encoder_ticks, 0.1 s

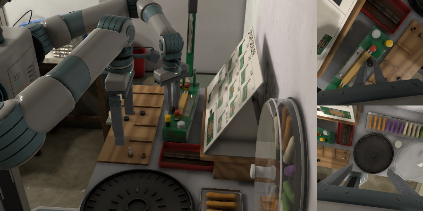R joints 118 47 -89 114 -64 101 -110, 496 -232 292, 0 0 -100, 0 -100 0, 128. L joints 102 38 -104 107 -83 81 -163, 587 189 85, 0 0 -100, -76 -65 0, 21. Torso joints 663. Base. Camera 689 -1047 870, -10 84 -53, 99 10 -3
3387,2581,1031,3347,1319,3195,795,128,3210,2486,862,3262,1102,2968,198,21,663,0,0,2048

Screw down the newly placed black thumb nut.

3386,2581,1031,3347,1319,3195,795,128,3210,2485,862,3261,1103,2969,198,36,663,0,0,2048
